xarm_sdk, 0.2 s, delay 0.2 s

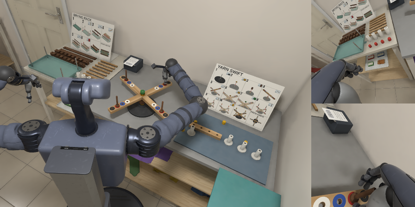R 686 -327 144, 2 -2 -100, 100 4 2, 35, tips 15 22 124, 24 71 126, 6 72 126, -10 41 66, -21 40 58. L 380 372 242, 0 0 -100, -100 0 0, 96, tips 15 12 123, 21 -106 124, 4 -106 125, -13 -107 122, -28 -104 102. Base. Camera -444 -218 1009, 72 -4 -69, 1 -100 7
right.set_servo_cartesian([685.6, -327.4, 143.9, 179.1, 1.0, 92.1])
right.set_gripper_position(310)
right.move_thumb(15.2, 21.6, 124.4)
right.move_index(23.6, 71.4, 125.5)
right.move_middle(6.2, 71.8, 125.8)
right.move_ring(-10.0, 40.5, 65.9)
right.move_little(-21.5, 39.6, 58.4)
left.set_servo_cartesian([379.9, 371.7, 242.3, 180.0, 0.0, -90.0])
left.set_gripper_position(850)
left.move_thumb(15.1, 12.0, 123.1)
left.move_index(21.1, -105.7, 124.2)
left.move_middle(4.0, -106.2, 125.3)
left.move_ring(-12.5, -106.9, 121.5)
left.move_little(-28.1, -104.4, 102.2)
base.move(0.0, 0.0, 0.0)

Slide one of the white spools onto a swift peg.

right.set_servo_cartesian([665.8, -345.5, 212.0, 179.0, 1.0, 90.2])
right.set_gripper_position(332)
right.move_thumb(15.2, 21.2, 124.4)
right.move_index(23.6, 73.4, 125.5)
right.move_middle(6.2, 72.0, 125.9)
right.move_ring(-10.1, 40.5, 66.2)
right.move_little(-21.5, 39.6, 59.4)
left.set_servo_cartesian([379.7, 371.9, 242.3, 180.0, 0.0, -90.0])
base.move(0.0, 0.1, 0.0)
